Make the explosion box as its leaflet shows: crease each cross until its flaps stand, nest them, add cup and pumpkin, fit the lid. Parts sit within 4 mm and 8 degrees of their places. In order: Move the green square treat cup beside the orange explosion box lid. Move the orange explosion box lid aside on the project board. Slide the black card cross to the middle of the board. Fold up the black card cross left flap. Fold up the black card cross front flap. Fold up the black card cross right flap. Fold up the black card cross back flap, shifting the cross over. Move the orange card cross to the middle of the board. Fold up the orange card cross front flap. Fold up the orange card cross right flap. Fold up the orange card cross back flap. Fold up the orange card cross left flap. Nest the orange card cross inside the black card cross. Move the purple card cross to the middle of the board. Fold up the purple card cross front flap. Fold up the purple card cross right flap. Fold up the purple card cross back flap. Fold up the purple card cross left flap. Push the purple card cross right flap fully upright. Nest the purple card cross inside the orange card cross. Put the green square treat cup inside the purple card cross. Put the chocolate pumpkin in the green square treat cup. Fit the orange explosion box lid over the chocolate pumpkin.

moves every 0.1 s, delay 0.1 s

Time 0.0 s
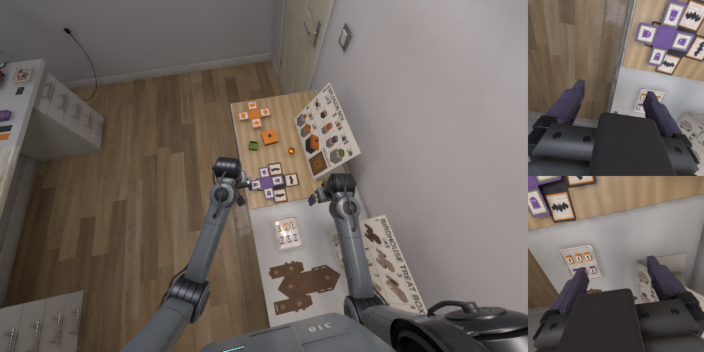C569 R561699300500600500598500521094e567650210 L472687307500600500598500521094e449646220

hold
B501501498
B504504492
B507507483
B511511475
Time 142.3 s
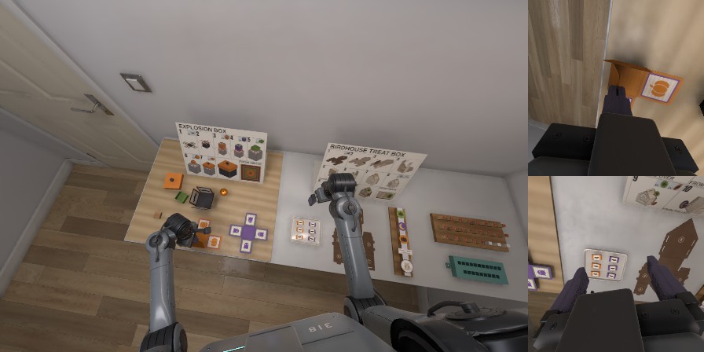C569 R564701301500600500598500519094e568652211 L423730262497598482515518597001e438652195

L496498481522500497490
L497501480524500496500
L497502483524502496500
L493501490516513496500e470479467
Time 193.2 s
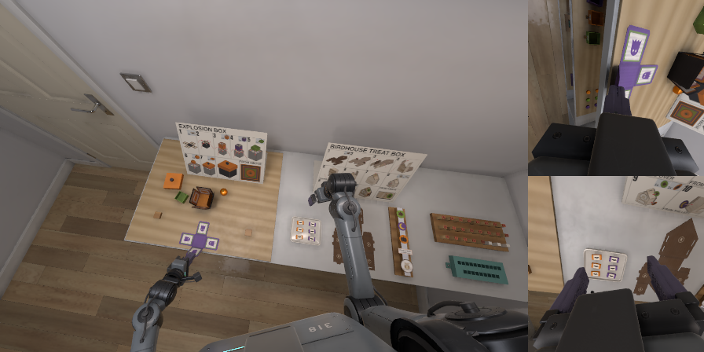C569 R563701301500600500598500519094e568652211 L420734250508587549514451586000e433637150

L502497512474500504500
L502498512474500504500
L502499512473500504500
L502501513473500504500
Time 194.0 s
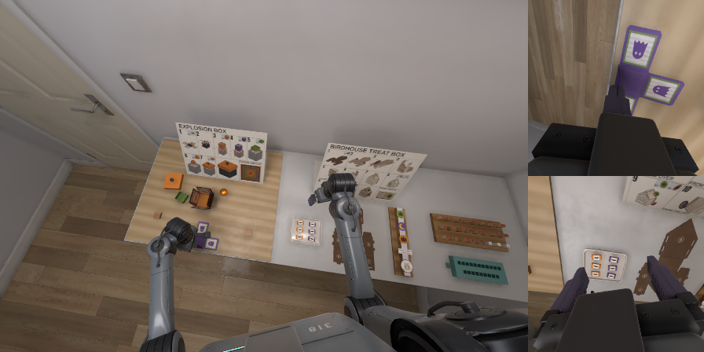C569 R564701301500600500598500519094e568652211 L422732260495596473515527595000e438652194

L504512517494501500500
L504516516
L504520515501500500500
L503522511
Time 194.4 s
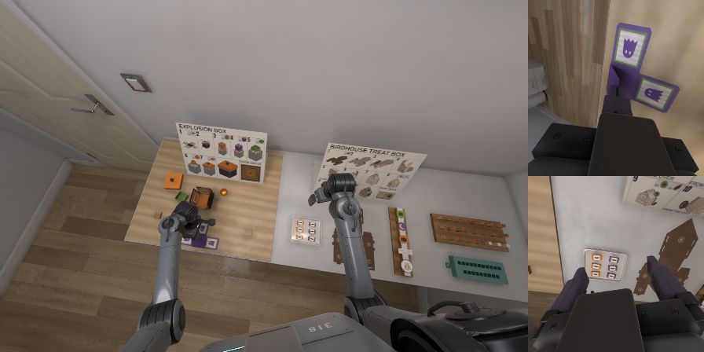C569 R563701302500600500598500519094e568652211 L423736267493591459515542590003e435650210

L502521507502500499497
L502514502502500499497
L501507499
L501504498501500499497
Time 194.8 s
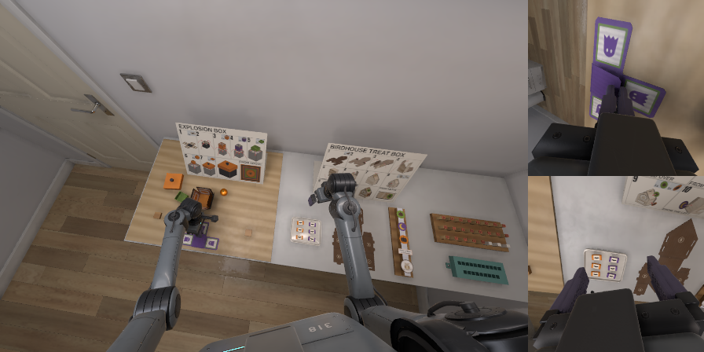C569 R563701302500600500598500519094e568652211 L424743271493591459515542590007e432649218

hold
hold
hold
L501503498502500500506
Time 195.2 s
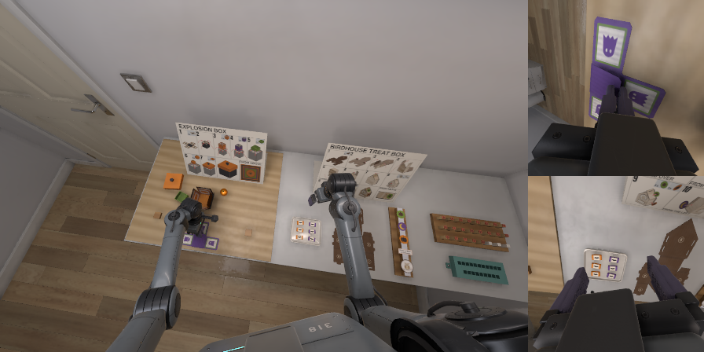C569 R564701302500600500598500519094e568652211 L424743271493591459515542590007e432648218

hold
hold
hold
hold
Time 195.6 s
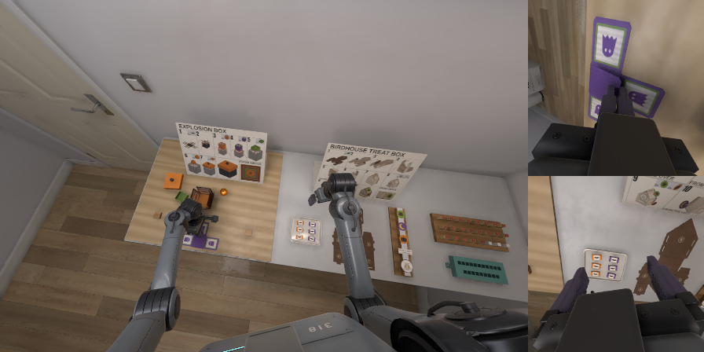C569 R564701301500600500598500519094e568652211 L424743271492591460515541590007e432649217

hold
hold
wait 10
L501494498503500499500
L501485496507500498500
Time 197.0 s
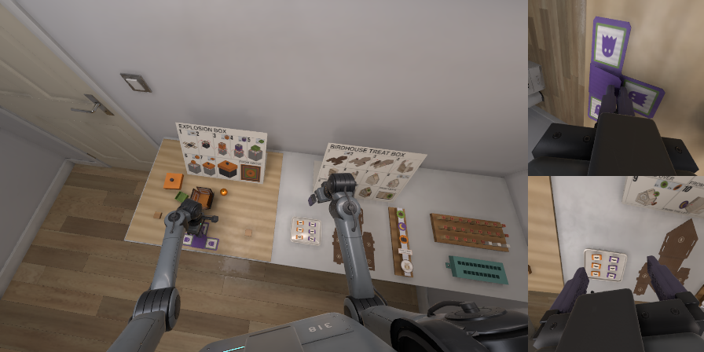C569 R564701302500600500598500519094e568652211 L424742270493592461515540591007e432649215

L500482491509500498500
L499482487510500498506
L498483483510500498506
L497486481511500498506e507501461
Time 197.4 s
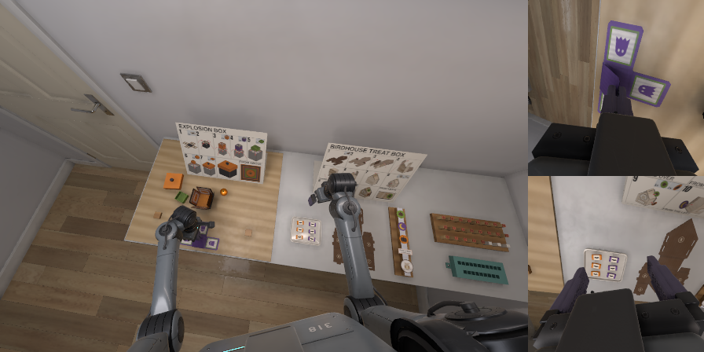C569 R564701301500600500598500519094e568652211 L423734265496597475516526595003e436652198

L496491480514500498506
L495494480517500497500
L496498480522500496506
L497501482526501496490
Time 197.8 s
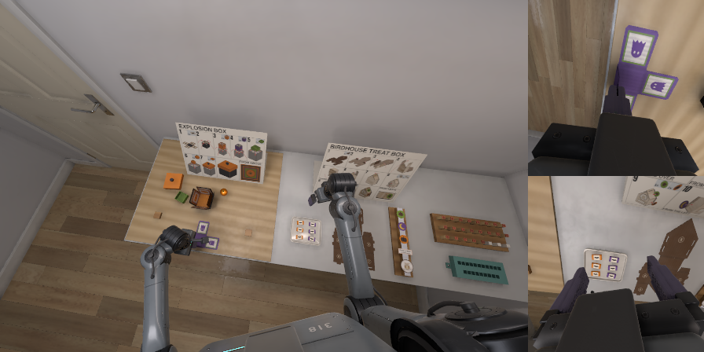C569 R564701302500600500598500519094e568652211 L421731257500600501516500599001e434648176

L495501486522509496500
L493501492514518496500
L490501501507526497500
L488500504502532499500e465495515
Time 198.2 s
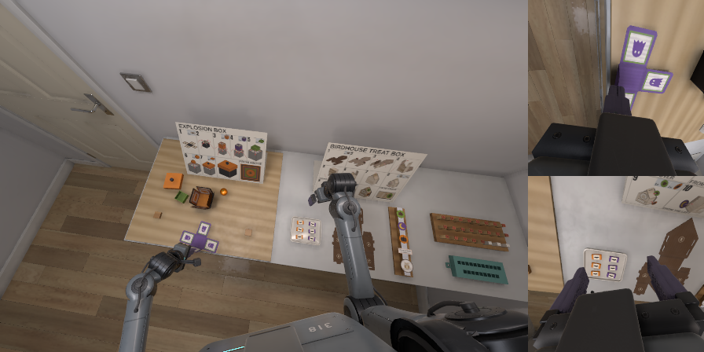C569 R564701301500600500598500519094e568652211 L419731253509597522539476589000e422641164

L488500507501534500500e463495523
L490500508500534500500
L492500509499534499500
L492500510500534499500
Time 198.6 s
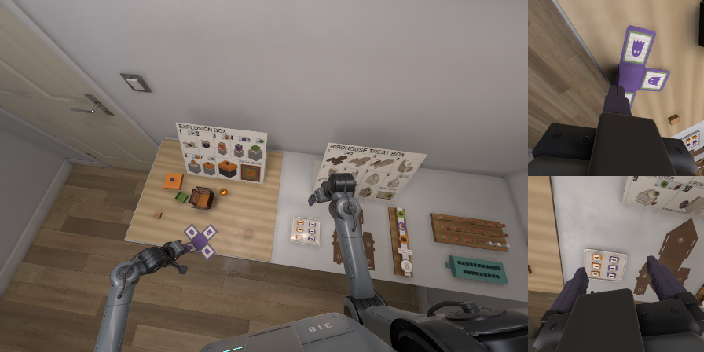C569 R564701301500600500598500519094e568652211 L415731256518597516574476563000e410640171

L492500511500533500500
L495500511500533500500
L497500512500532500500
L498500512499530500500
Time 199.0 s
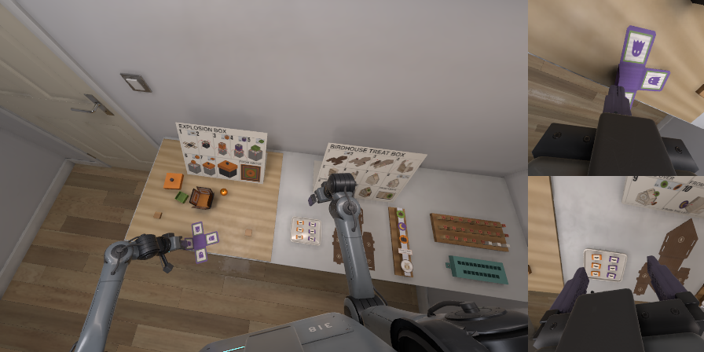C569 R564701301500600500598500519094e568652211 L412731261524597505595476518000e401638186

L499500510499525500500
L500500507500518500500
L500501502500509500500
L500500501500503500500
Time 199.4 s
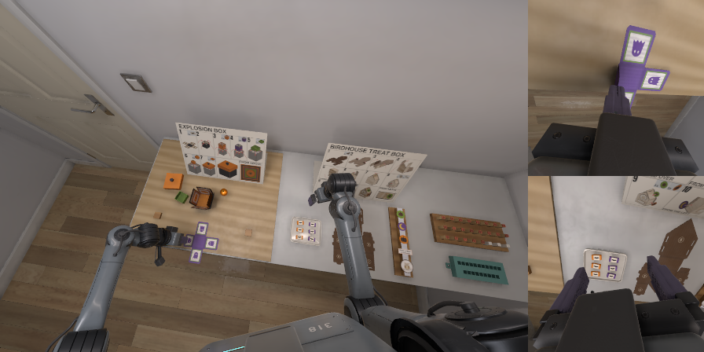C569 R564701301500600500598500519094e568652211 L411731265524597497596476485000e397637199

L500500500
hold
L500500500500500500522
hold
hold
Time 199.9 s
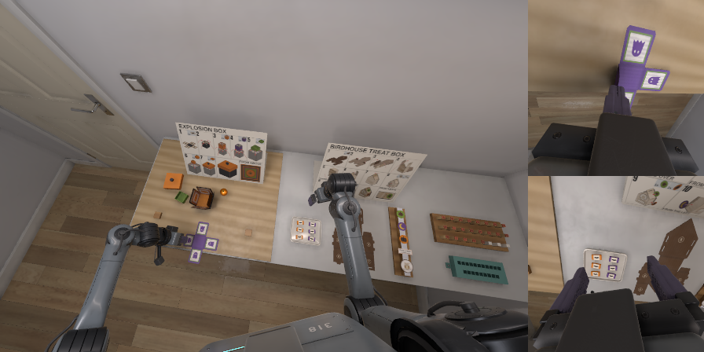C569 R564701301500600500598500519094e568652211 L411731265524597496596475484001e397636199

hold
hold
hold
L500499500
L500492500
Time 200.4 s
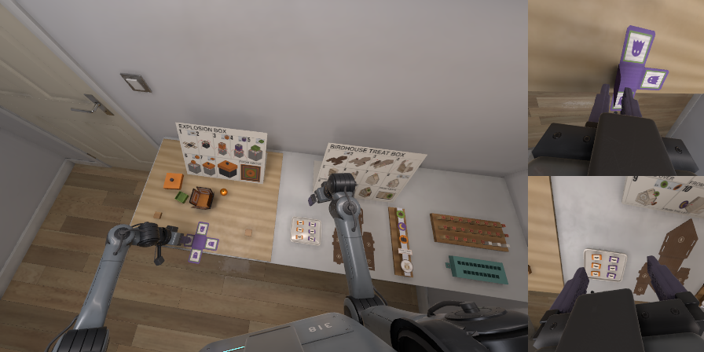C569 R564701301500600500598500519094e568652211 L411731265524597496596475485022e397636199

L500485499500497500500e492494494
L503486493501487499500e490492480
L506491485502475497500
L508498480502468496500
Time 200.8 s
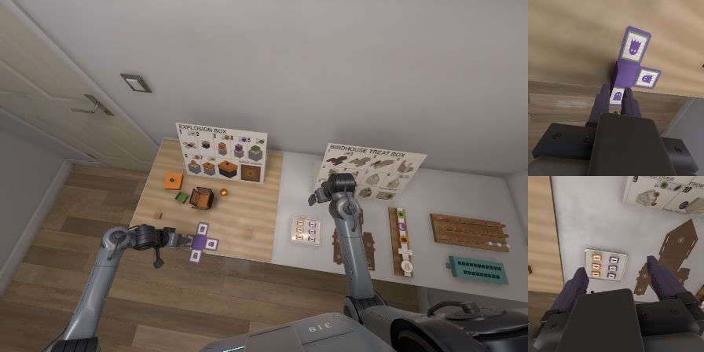C569 R563701302500600500598500519094e568652211 L412726263525597501597475498022e394634195

L508501480503464496500
L507502480504463496500
L506503479504463496500
L506503480503462496500
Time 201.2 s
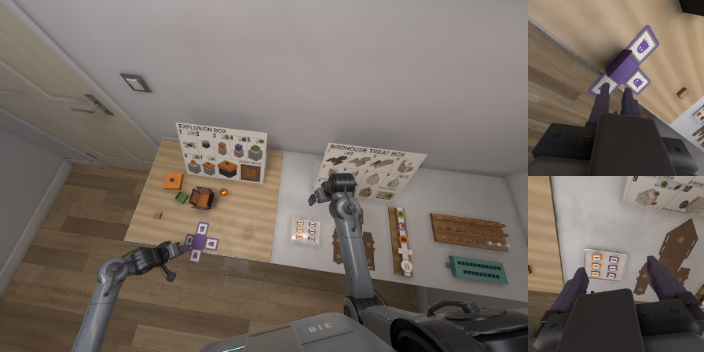C569 R564701301500600500598500519094e568652211 L415726254526595520582468547022e399634173

L506503480503462496500
L505504479504463496500
L505506478506464495500
L504514480513469493500
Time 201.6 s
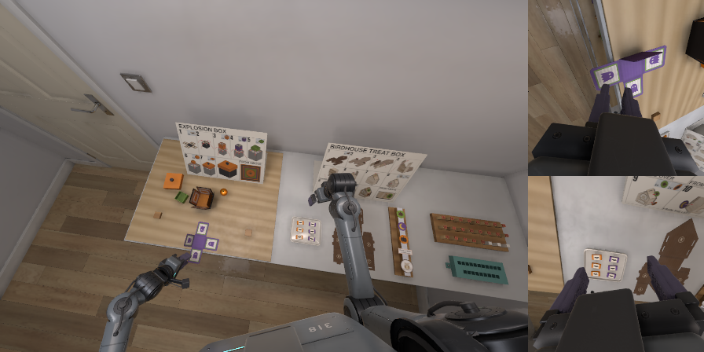C569 R564701301500600500598500519094e568652211 L417728245516592536542460582022e415632153

L503524482522476492500
L501530486528486493500
L500532490530495495500
L499527498528499497500
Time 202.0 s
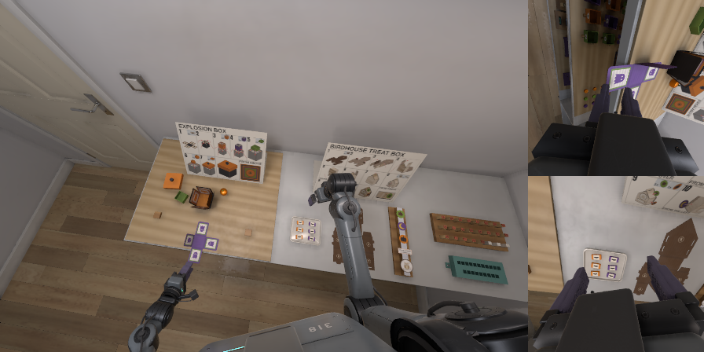C569 R564701301500600500598500519094e568652211 L418738237511572568511431572022e434632143

L502521506522500497500
L503514512514500498500
L502506516
L502502513
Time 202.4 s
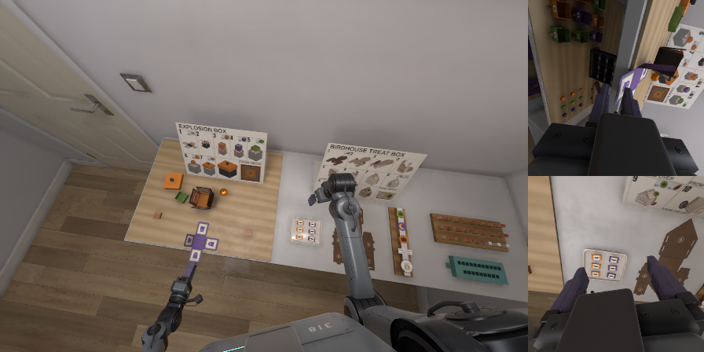C569 R564701302500600500598500519094e568652211 L419746241513550586508413549022e432640157

hold
L500500501
hold
L500500500500500500478
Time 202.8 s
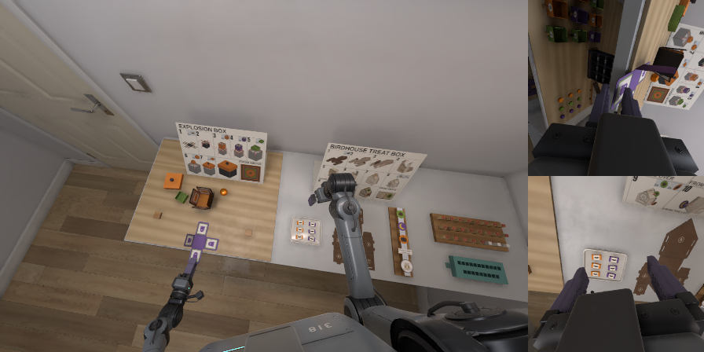C569 R564701301500600500598500519094e568652211 L419747242513550585508414550022e432641158

hold
L500500499500501500500
hold
L500500499
hold
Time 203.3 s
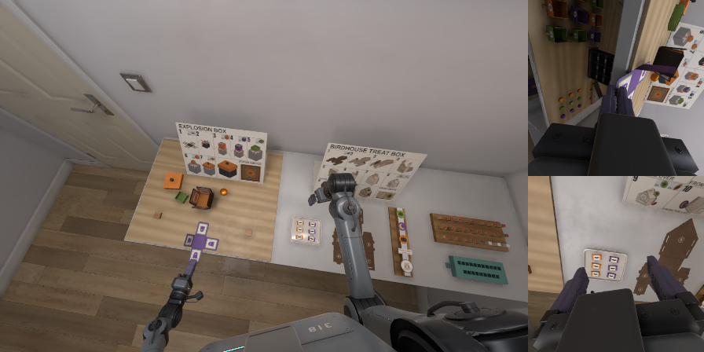C569 R563701301500600500598500519094e568652211 L419746242514550586508413549006e431641158

hold
L501501499499501500497
L501495500495501501500
L501488501492500501506
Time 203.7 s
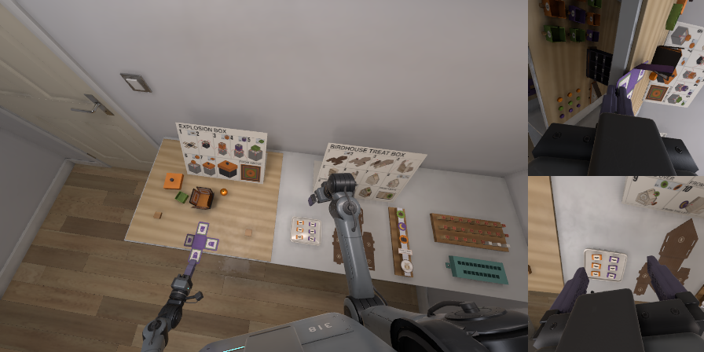C569 R563701302500600500598500519094e568652211 L419746242514550586508413549005e431641158

L502484504490500501500
L502483506488500502506
L502485508486500502506
L502488509483500502500
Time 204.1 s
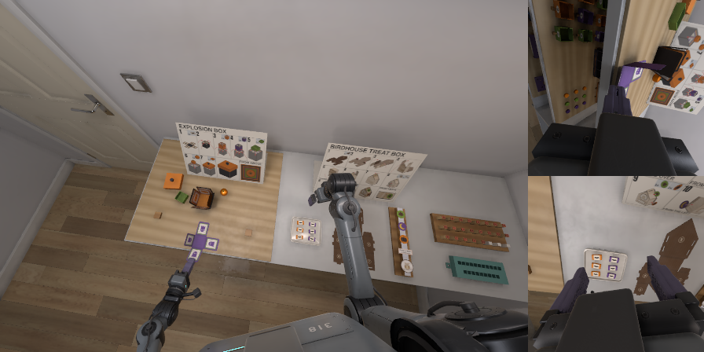C569 R564701301500600500598500519094e568652211 L419738244513563577510422562002e434636150

L501490510479500503490
L502491510476500504500
L502493511474500504500
L501494511474500504500
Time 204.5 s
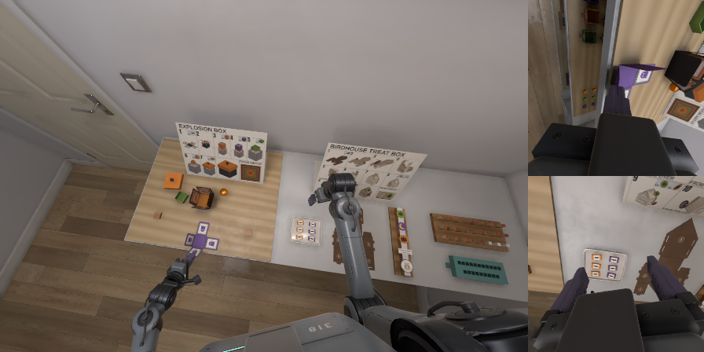C569 R564701301500600500598500519094e568652211 L421734249508587548514451586000e433637150

L501495512474500504500
L502497511474500504500
L502498512473500504500
L501500512473500504500
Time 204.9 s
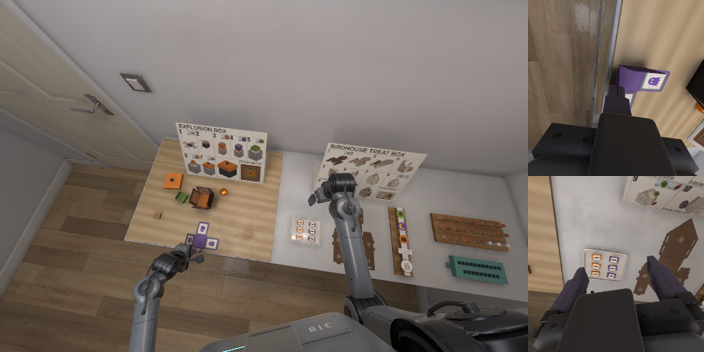C569 R564701301500600500598500519094e568652211 L421732253503599517516483597000e431643162

L501501513474500504500
L503502512474501504500
L504503512474501503500
L504504513476500503500
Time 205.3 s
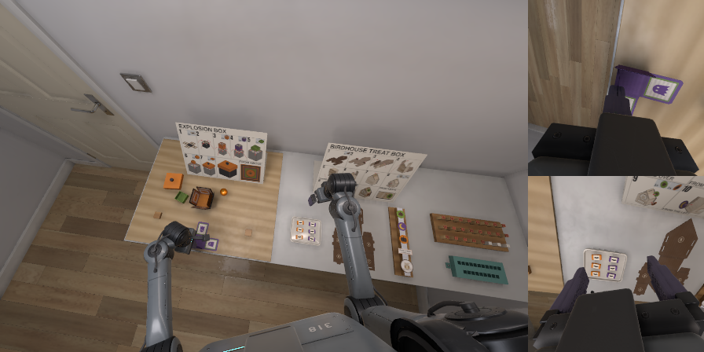C569 R564701301500600500598500519094e568652211 L422732259495596473516527595000e438652194

L504507515485500502500
L504511517494500501500
L503516516
L503521515
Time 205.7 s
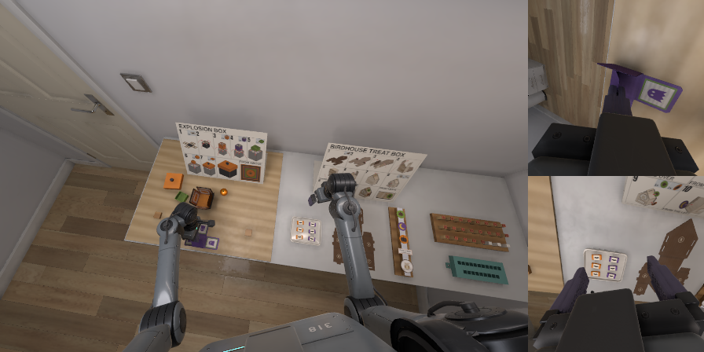C569 R563701301500600500598500519094e568652211 L423735266493591459515541590002e436651207

L503522511
L502521506501500499497
L501514502501500499497
hold
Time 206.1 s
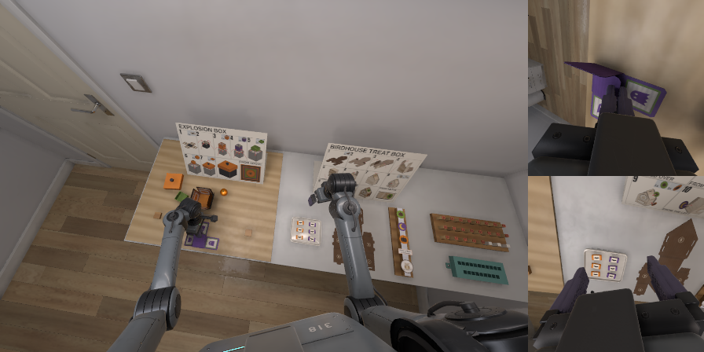C569 R564701302500600500598500519094e568652211 L424742271493591458515542589007e432649217

L501504497502501500497
hold
L500504497501500499506
hold
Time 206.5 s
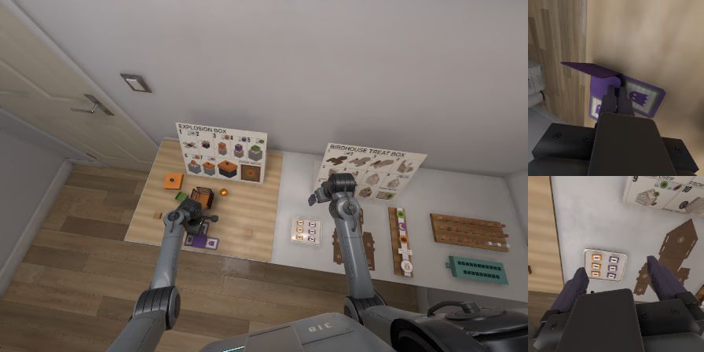C569 R564701302500600500598500519094e568652211 L424743271493591459515542590007e432649218

hold
hold
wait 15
L501494499504500499500
L501485497507500499500
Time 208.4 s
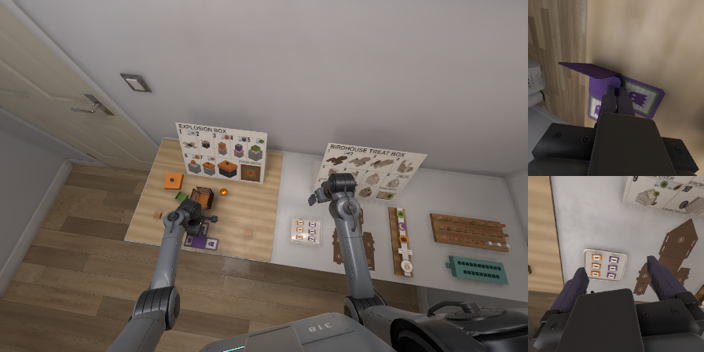C569 R564701301500600500598500519094e568652211 L423743270493591459515541590007e432649217

L500482491509500498500
L499482487510500498506
L498484483510500498506
L497486481510500498506
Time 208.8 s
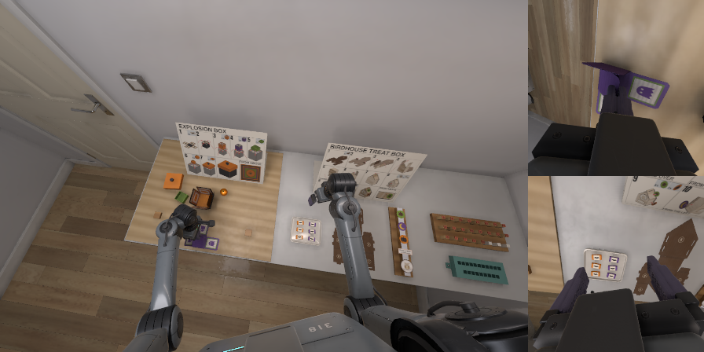C569 R564701301500600500598500519094e568652211 L423735266495596473516528595004e436652199

L497490481512500498506
L497494481516500498506e496495454
L496498480521500497506e482487442
L496500481523502496490e474479438
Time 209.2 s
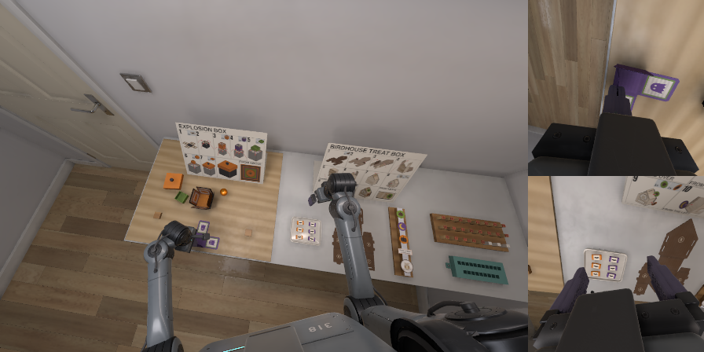C569 R564701302500600500598500519094e568652211 L422731259498599490516511598001e437651184

L495500488518511496500e473481459
L493500496510522497500e474489485
L491500503504529498500e473495505
L490500504501532499500e471496515
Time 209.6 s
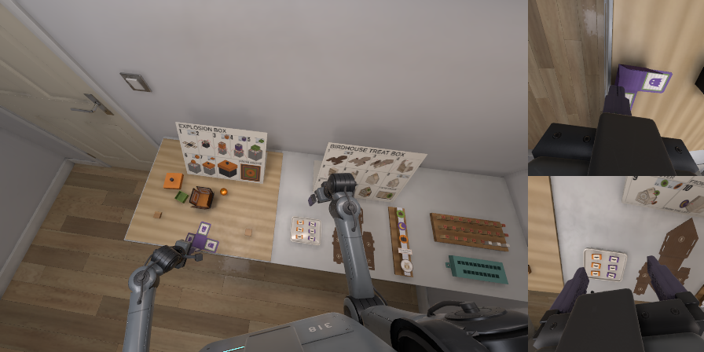C569 R564701302500600500598500519094e568652211 L419731254505599514538485591000e422643169

L491500506500533500500
L491500507500533500500
L493500508500533500500
L493499509499532500500
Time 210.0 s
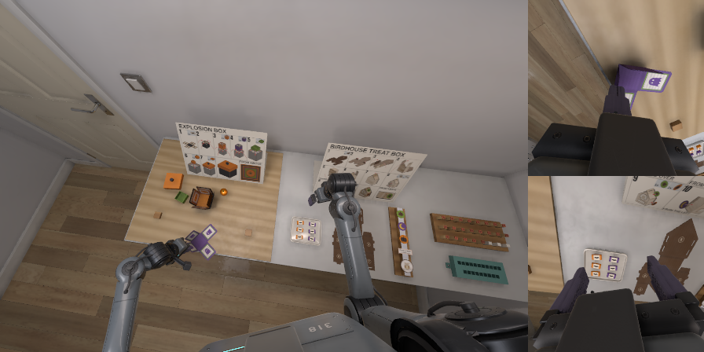C569 R564701301500600500598500519094e568652211 L415731256511599511573484566000e413642175

L495500510499532499500
L496500511500533499500
L497500510500532500500
L498500509500529500500
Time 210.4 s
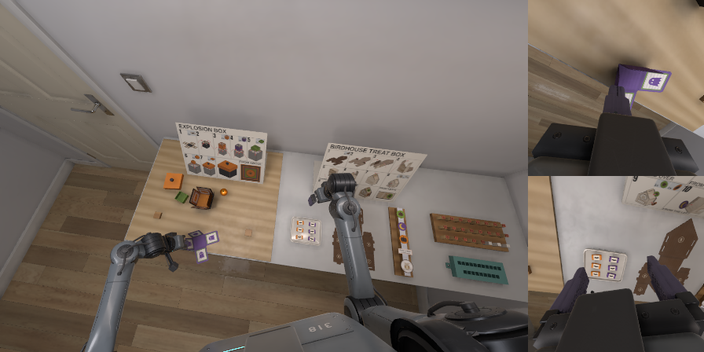C569 R564701301500600500598500519094e568652211 L413731261516599504596484523000e404640186

L499500508500523500500
L500500506500517500500
L501500503500509500500
hold
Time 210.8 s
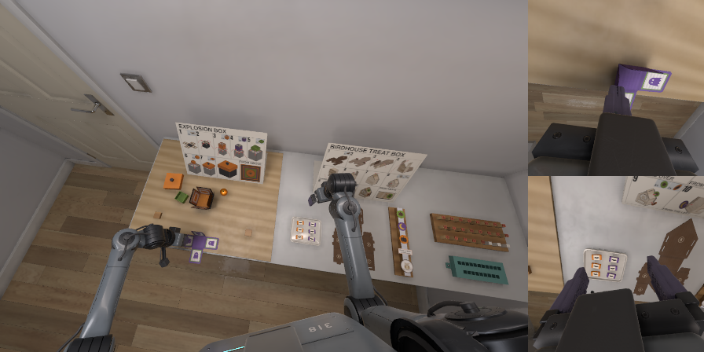C569 R564701301500600500598500519094e568652211 L413731264516599498598484487000e400639195

hold
hold
hold
hold
L500500500500500500522
